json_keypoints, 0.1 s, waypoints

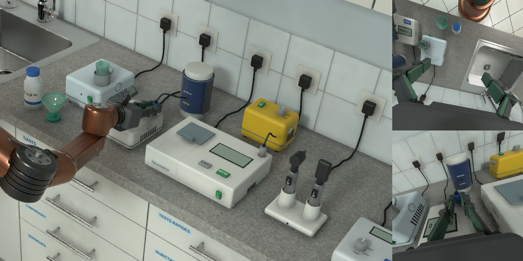R 650 -514 101, 95 0 -30, 0 -100 0, 18. L 640 -108 381, 0 0 -100, 0 100 0, 138. Camera -728 -1484 1160, 72 42 -56, 57 -82 12
{"right": {"points": [535.0, -514.7, 136.2, 649.5, -495.1, 100.6, 649.6, -533.6, 100.5]}, "left": {"points": [640.0, -108.3, 500.8, 639.7, -29.2, 380.9, 639.9, -187.2, 380.8]}}

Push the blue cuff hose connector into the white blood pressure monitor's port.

{"right": {"points": [534.4, -515.0, 128.3, 649.2, -504.5, 93.6, 649.2, -524.9, 93.6]}, "left": {"points": [639.6, -108.0, 501.3, 639.4, -29.0, 381.4, 639.5, -187.0, 381.3]}}
